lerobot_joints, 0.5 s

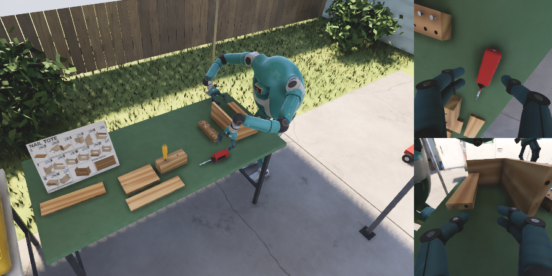R joints 24 72 -24 110 143 -55 -5, 368 -171 72, -2 96 -27, 100 3 0, 50, tips 0 -34 145, 12 32 146, -12 33 147. L joints 77 51 -29 73 69 -94 -48, 643 264 109, 19 -18 -97, -24 94 -23, 65, tips 0 42 146, 12 -40 147, -12 -41 147. Torso joints 423. Base. Camera 1468 1262 1359, -41 -60 -68, -85 52 5
{"right_j1.pos": 24.3, "right_j2.pos": 71.7, "right_j3.pos": -24.2, "right_j4.pos": 109.6, "right_j5.pos": 143.0, "right_j6.pos": -55.4, "right_j7.pos": -4.8, "right_grip.pos": 40, "right_thumb_x.pos": 0.0, "right_thumb_y.pos": -34.2, "right_thumb_z.pos": 145.5, "right_index_x.pos": 11.5, "right_index_y.pos": 32.5, "right_index_z.pos": 146.3, "right_middle_x.pos": -11.5, "right_middle_y.pos": 33.0, "right_middle_z.pos": 146.5, "left_j1.pos": 76.8, "left_j2.pos": 50.9, "left_j3.pos": -29.1, "left_j4.pos": 72.7, "left_j5.pos": 68.5, "left_j6.pos": -93.9, "left_j7.pos": -48.0, "left_grip.pos": 52, "left_thumb_x.pos": 0.0, "left_thumb_y.pos": 41.9, "left_thumb_z.pos": 145.7, "left_index_x.pos": 11.5, "left_index_y.pos": -40.3, "left_index_z.pos": 146.8, "left_middle_x.pos": -11.5, "left_middle_y.pos": -40.6, "left_middle_z.pos": 147.0, "t1.pos": 423.5, "forward.pos": 0.0, "left.pos": 0.0, "turn_left.pos": 0.0}

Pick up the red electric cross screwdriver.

{"right_j1.pos": 24.2, "right_j2.pos": 71.7, "right_j3.pos": -24.2, "right_j4.pos": 109.7, "right_j5.pos": 143.0, "right_j6.pos": -55.4, "right_j7.pos": -4.8, "right_grip.pos": 39, "right_thumb_x.pos": 0.0, "right_thumb_y.pos": -33.9, "right_thumb_z.pos": 145.4, "right_index_x.pos": 11.5, "right_index_y.pos": 32.8, "right_index_z.pos": 146.4, "right_middle_x.pos": -11.5, "right_middle_y.pos": 33.3, "right_middle_z.pos": 146.6, "left_j1.pos": 85.3, "left_j2.pos": 44.6, "left_j3.pos": -38.8, "left_j4.pos": 58.6, "left_j5.pos": 59.6, "left_j6.pos": -90.9, "left_j7.pos": -63.8, "left_grip.pos": 52, "left_thumb_x.pos": 0.0, "left_thumb_y.pos": 42.2, "left_thumb_z.pos": 145.7, "left_index_x.pos": 11.5, "left_index_y.pos": -40.9, "left_index_z.pos": 146.8, "left_middle_x.pos": -11.5, "left_middle_y.pos": -40.9, "left_middle_z.pos": 147.0, "t1.pos": 423.5, "forward.pos": 0.0, "left.pos": 0.0, "turn_left.pos": 0.0}
